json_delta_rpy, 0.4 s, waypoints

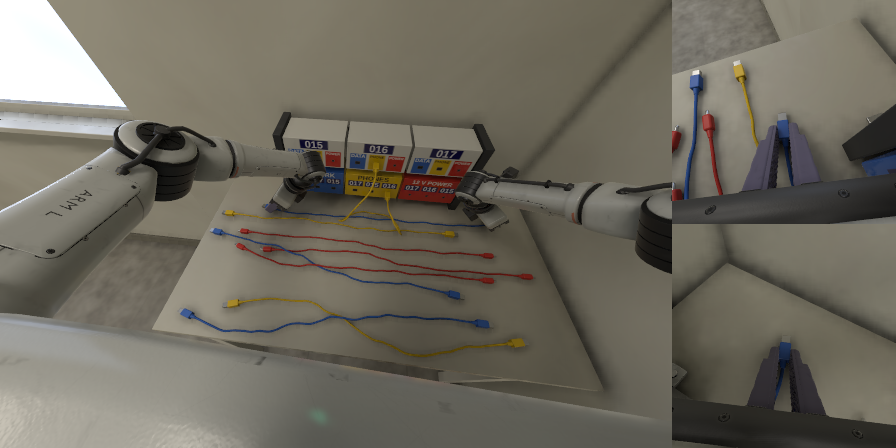R 621 -407 17, 26 -61 -74, -92 -40 0, 15. L 585 287 18, 11 60 -79, 98 -17 0, 15. Base. Camera 142 11 576, 58 8 -81, 14 -99 0

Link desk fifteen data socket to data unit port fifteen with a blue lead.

{"right": {"position": {"x": -34.7, "y": 90.2, "z": 72.6}, "rotation": {"roll": 0.0, "pitch": 0.1, "yaw": 13.2}, "grip": 0.07}, "left": {"position": {"x": -7.6, "y": -8.4, "z": 71.8}, "rotation": {"roll": 0.1, "pitch": -0.4, "yaw": -23.3}, "grip": 0.07}}
